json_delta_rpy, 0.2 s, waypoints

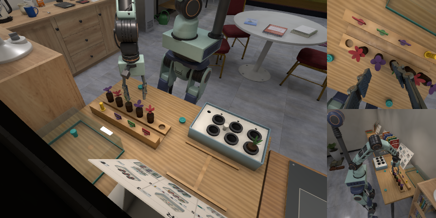R 467 61 148, 0 1 -100, 76 -66 0, 60. Camera 812 505 644, -53 -43 -73, -65 76 3

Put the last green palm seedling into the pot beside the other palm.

{"arm": {"position": {"x": 10.5, "y": -36.9, "z": -1.9}, "rotation": {"roll": -0.3, "pitch": 0.0, "yaw": 0.5}}}
